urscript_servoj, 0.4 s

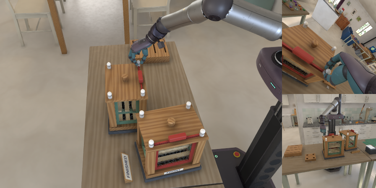R joints 8 70 -42 77 -74 -44 78, 634 -292 1097, 5 -4 -100, 100 0 5, 14, tips 15 30 124, 24 56 126, 6 62 125, -10 40 66, -22 39 59. Torso joints 978. Base. Camera 725 725 1915, -7 -69 -72, -99 10 0
servoj([0.1480, 1.2237, -0.7348, 1.3526, -1.2931, -0.7764, 1.3668])
rq_move(218)
set_thumb([0.015, 0.030, 0.124])
set_index([0.024, 0.056, 0.126])
set_middle([0.006, 0.062, 0.125])
set_ring([-0.010, 0.040, 0.066])
set_little([-0.022, 0.039, 0.059])
set_torso([0.978])
set_base([0.000, 0.000, 0.0000])

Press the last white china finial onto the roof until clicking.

servoj([0.1453, 1.2135, -0.7395, 1.3576, -1.3024, -0.7796, 1.3743])
rq_move(225)
set_thumb([0.015, 0.032, 0.124])
set_index([0.024, 0.057, 0.125])
set_middle([0.006, 0.060, 0.125])
set_ring([-0.010, 0.040, 0.065])
set_little([-0.021, 0.039, 0.058])
set_base([0.000, 0.000, -0.0001])
